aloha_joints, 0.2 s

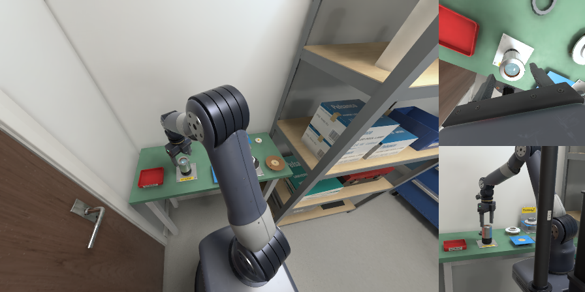R joints -22 36 81 0 63 165, 503 180 129, 0 0 -100, 60 -80 -1, 77. Torso joints 516. Base. Camera 18 132 692, 66 -19 -72, -28 -96 0
[-0.383, 0.635, 1.406, 0.007, 1.102, 2.883, 0.70, 0.516, 0.000, 0.000, 0.000]

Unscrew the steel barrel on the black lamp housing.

[-0.383, 0.675, 1.437, 0.001, 1.025, 2.894, 0.70, 0.516, 0.000, 0.000, 0.000]
